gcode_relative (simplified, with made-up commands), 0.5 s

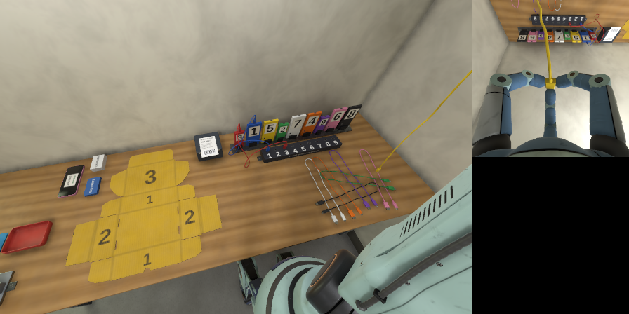R 324 -325 1445, 42 0 -91, 45 86 22, 16, tips 0 -17 132, 13 9 132, -13 8 131. Base. Camera 43 191 1509, 56 -14 -82, -24 -97 0

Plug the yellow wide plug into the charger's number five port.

G91 G1 X0.0 Y0.0 Z0.0 A0.0 B0.0 C0.0 S0.9
M100 (base) 0.0 -11.0 0.0
